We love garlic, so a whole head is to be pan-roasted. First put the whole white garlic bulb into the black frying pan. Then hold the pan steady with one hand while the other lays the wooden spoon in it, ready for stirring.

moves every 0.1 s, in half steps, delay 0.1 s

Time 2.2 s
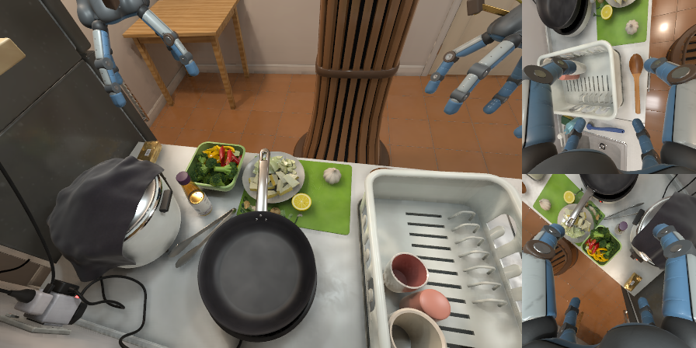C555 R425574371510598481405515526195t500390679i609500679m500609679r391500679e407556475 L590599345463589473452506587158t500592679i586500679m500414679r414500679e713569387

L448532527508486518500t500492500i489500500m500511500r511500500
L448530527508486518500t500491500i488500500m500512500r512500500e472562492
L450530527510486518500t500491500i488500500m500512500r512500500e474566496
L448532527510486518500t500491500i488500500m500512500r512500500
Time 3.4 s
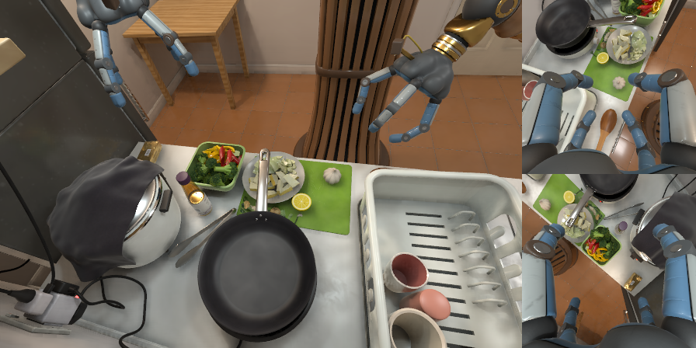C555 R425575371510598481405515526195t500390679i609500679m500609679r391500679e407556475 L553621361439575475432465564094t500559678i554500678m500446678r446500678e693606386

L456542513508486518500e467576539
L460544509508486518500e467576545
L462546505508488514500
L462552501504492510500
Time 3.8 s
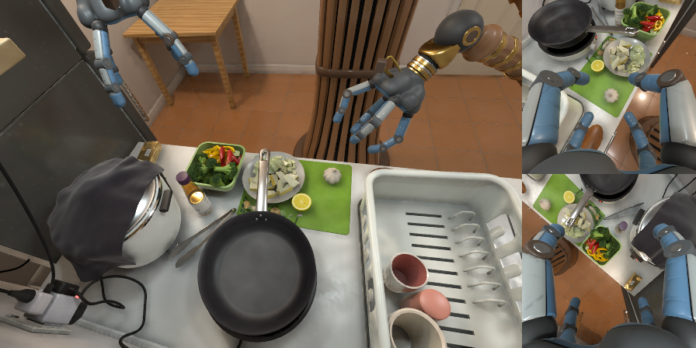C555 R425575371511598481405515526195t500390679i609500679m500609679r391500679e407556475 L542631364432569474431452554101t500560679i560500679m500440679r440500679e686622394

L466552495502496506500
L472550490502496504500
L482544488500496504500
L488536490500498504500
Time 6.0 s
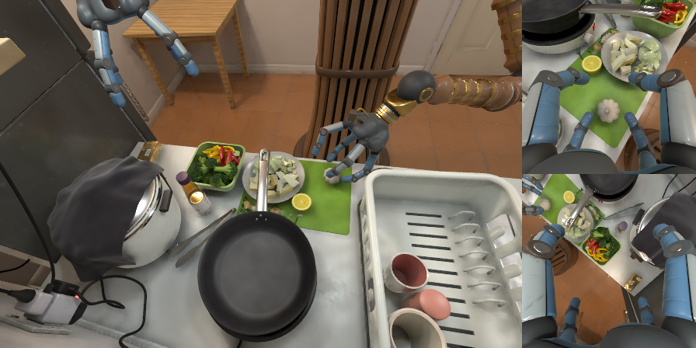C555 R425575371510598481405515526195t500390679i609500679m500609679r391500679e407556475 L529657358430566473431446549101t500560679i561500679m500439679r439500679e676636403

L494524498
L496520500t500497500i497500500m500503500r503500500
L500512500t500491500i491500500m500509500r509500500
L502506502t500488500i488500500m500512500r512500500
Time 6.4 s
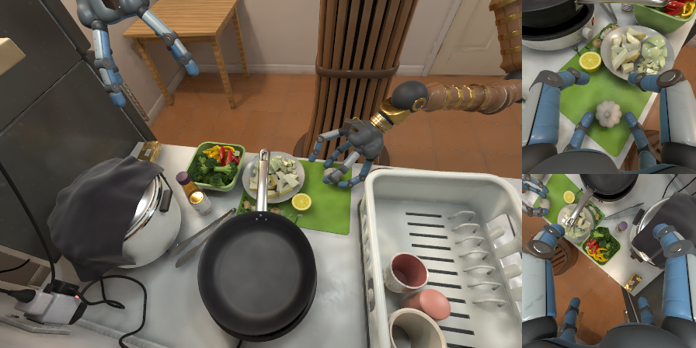C555 R425574371510598481405515526195t500390679i609500679m500609679r391500679e407556475 L527662357430566473431447549098t500558679i559500679m500441679r441500679e675638404

L504502502t500488500i487500500m500513500r513500500
L504500504t500488500i487500500m500513500r513500500
L506500504t500488500i487500500m499499500r499499500
L506502502t500489500i487500500m498497499r497498499e498506508
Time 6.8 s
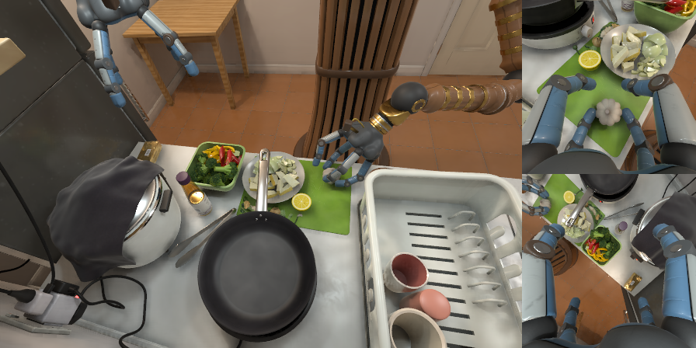C555 R425575371511598481405515526195t500390679i609500679m500609679r391500679e407556475 L527663358430566473431446549070t500542679i543500679m502452680r452502680e675638405

L506502502t500500499i498500498m498508497r508498497e498506506
L506502502t500500497i497500496m498515496r515498496
Lt500498497i494500495m498519495r519498495
Lt500496498i494500497
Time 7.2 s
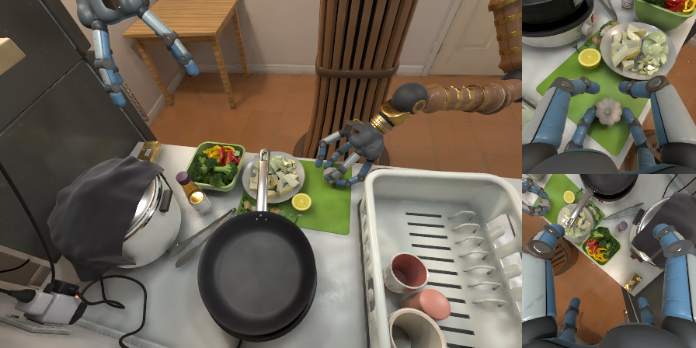C555 R425575371511598481405515526195t500390679i609500679m500609679r391500679e407556475 L528664358430566473431446549063t500537677i535500676m504454679r454504679e675639406

hold
hold
hold
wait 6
L500478500500498500500
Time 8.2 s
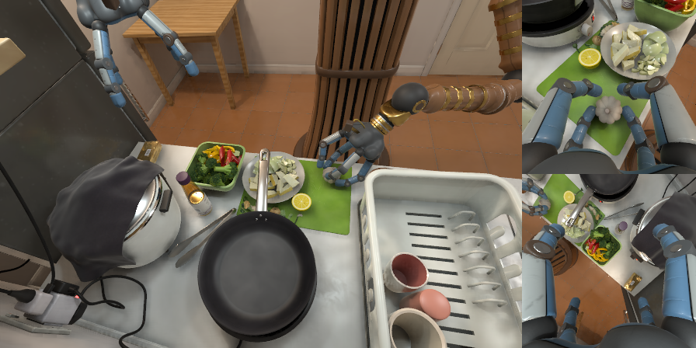C555 R425575371511598481405515526195t500390679i609500679m500609679r391500679e407556475 L528664358430566473431447549057t500534676i530500674m507457678r457507678e675639406

L500452498500494500500
L498426496500492500500
L496408494498492502500
L492402488498490502500
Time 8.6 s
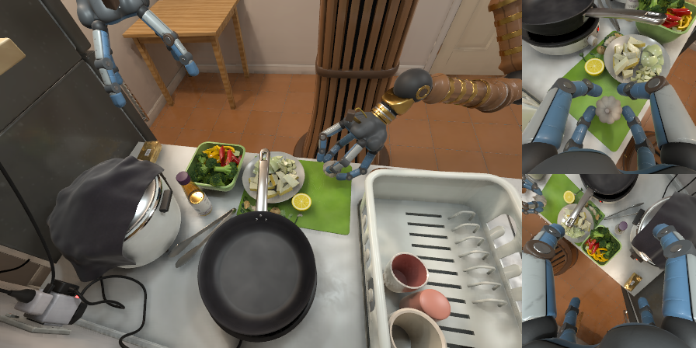C555 R425575371510598481405515526195t500390679i609500679m500609679r391500679e407556475 L527652357431566470429446546057t500534676i530500674m507457678r457507678e673638403

L488402482500488500500m493512496r512493496
L481406470500488500500
L473414458498486502500
L463430443498486502500
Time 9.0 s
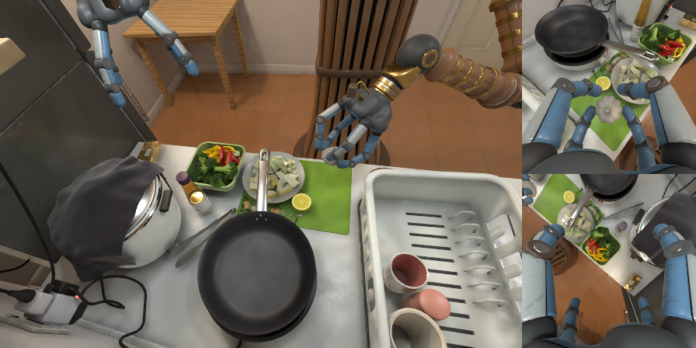C555 R425575371510598481405515526195t500390679i609500679m500609679r391500679e407556475 L524631351434566464425446539057t500534676i530500674m507457678r457507678e665631391

L455448431498486502500
L451468423498488502500
L449484419498488502500
L449494417498488502500
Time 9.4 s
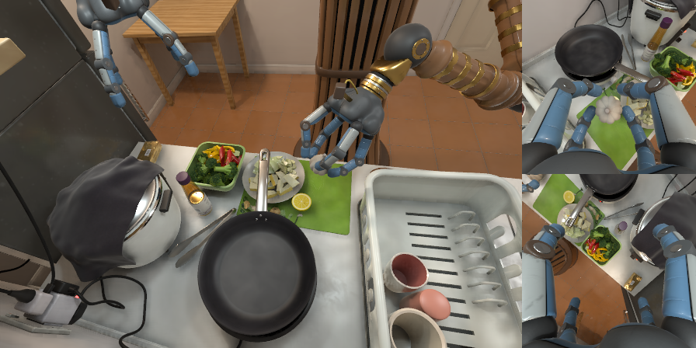C555 R425575371510598481405515526195t500390679i609500679m500609679r391500679e407556475 L513622335438566458422446532057t500534676i530500674m507457678r457507678e652621379

L449498417498490502500
L448498415496490502500
L448498415496488502500
L449500417498488502500
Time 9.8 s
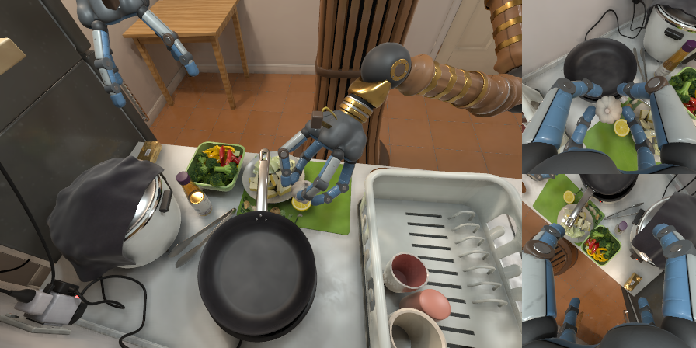C555 R425575371510598481405515526195t500390679i609500679m500609679r391500679e407556475 L501621316441565453420446526057t500534676i530500674m507457678r457507678e639613371

L451500417498490502500
L450500415496490500500
L450502413496490500500
L451510417496490502500
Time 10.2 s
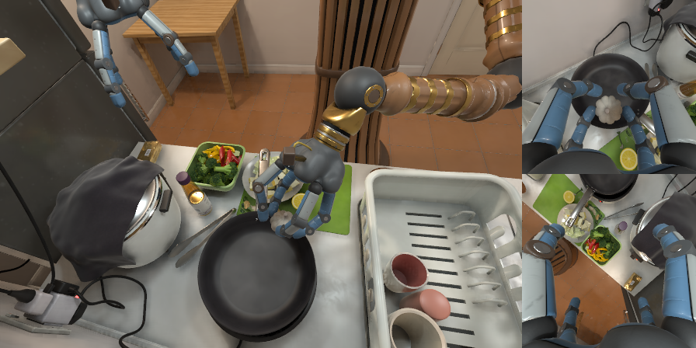C555 R425575371510598481405515526195t500390679i609500679m500609679r391500679e407556475 L488621297445565448418446519057t500534676i530500674m507457678r457507678e625604367

L453520419496490502500
L457538427498490502500
L465560437498492500500
L479578456
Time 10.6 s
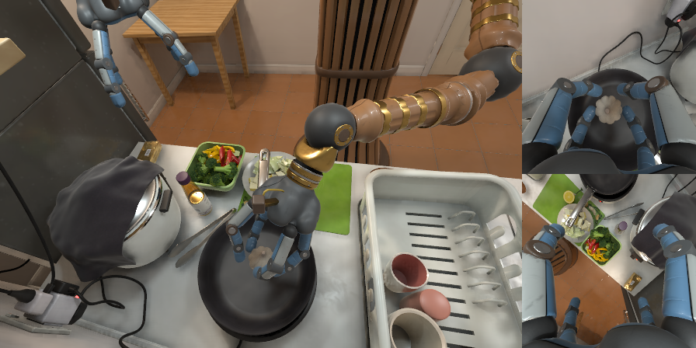C555 R425575371510598481405515526195t500390679i609500679m500609679r391500679e407556475 L477628280448565445417446513057t500534676i530500674m507457678r457507678e608596366

L492586476496498502500
L502580486
L504566492
L504546498
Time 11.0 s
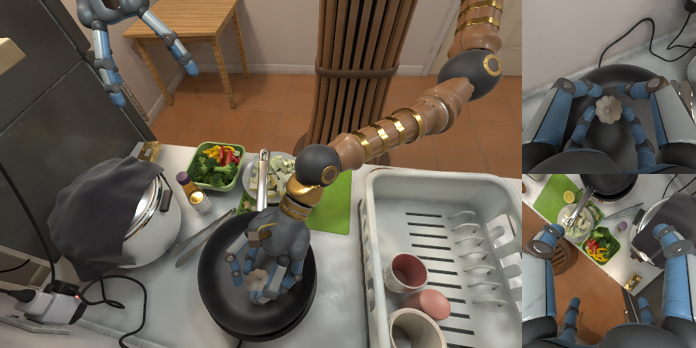C555 R425575371510598481405515526195t500390679i609500679m500609679r391500679e407556475 L474645274449564443417445513057t500534676i530500674m507457678r457507678e600598369

L504530502
L506514500
hold
hold
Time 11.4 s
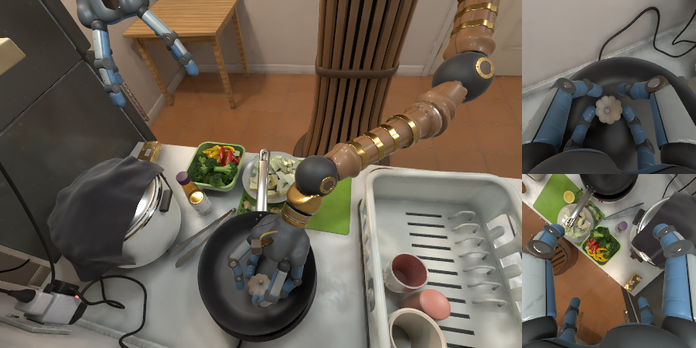C555 R425575371510598481405515526195t500390679i609500679m500609679r391500679e407556475 L473650274449564443417445513057t500534676i530500674m507457678r457507678e598600371

hold
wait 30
L504498504500500498500m496512496r512496496
Lt500504501i505500502m496507498r507496498
L502496502t500515503i517500504m496495500r495496500
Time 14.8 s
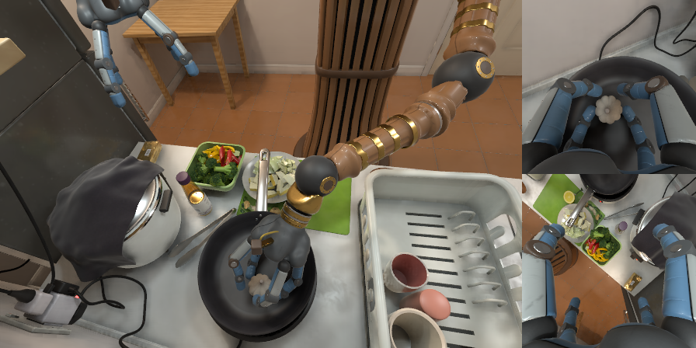C555 R425575371511598481405515526195t500390679i609500679m500609679r391500679e407556475 L474650274449564443417446513056t500534676i530500674m508458678r458508678e598600371

Rt500503500i498500500m500498500r502500500 L502494500t500522503i526500504m492485501r485492501
Rt500508500i492500500m500492500r508500500 L500492500t500519502i522500503m496484501r484496501
R504498502t500512500i488500500m500488500r512500500 Lm495486500r486495500
R508500500498498500500t500510500i489500500m500489500r511500500e500498500 L502494500t500504500m498494500r494497500
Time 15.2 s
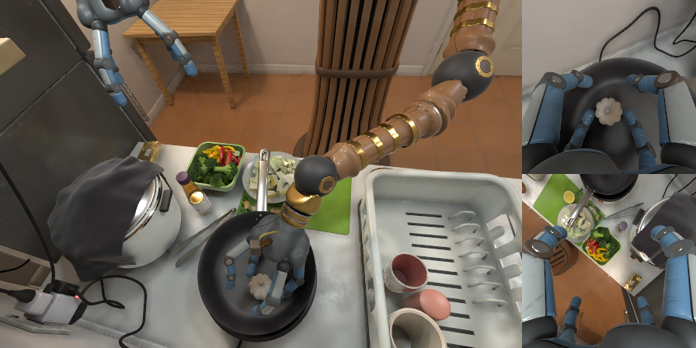C555 R425575371510598481405515526187t500397679i603500679m500603679r397500679e407556475 L473650274449564443417446513093t500557679i555500679m502444679r444502679e597599371

R514502498496496498500t500507500i489500500m500489500r511500500e500496502 L502496500i502500500r496497501
R518504496494494496500t500505500i489500500m500489500r511500500e498498506 L500496500m498499501e482494504
R522508496492492494500t500505500i489500500m500489500r511500500e498502510 L500496500m499500501r498498501
R526510494492488492500t500506500i489500500m500489500r511500500e498498510 L500496500m500501500r500499500
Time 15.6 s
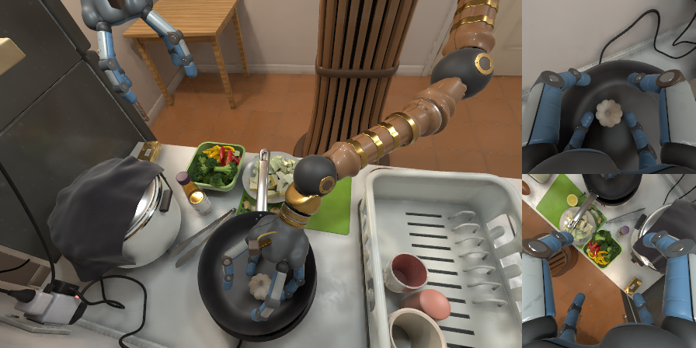C555 R428576370513597479404518522162t500407679i589500679m500589679r411500679e407555477 L473649273449565443417446513098t500559679i558500679m500441679r441500679e596598371

R530508489490486492500t500507500i489500500m500489500r511500500e498492510 L500490500
R532514491490488492500t500508500i489500500m500489500r511500500e500514506 L504474504
R532512491488488492500t500509500i489500500m500489500r511500500e502532500 L508450508r501501500e506488492
R534512491488486490500t500509500i489500500m500489500r511500500 L512424516
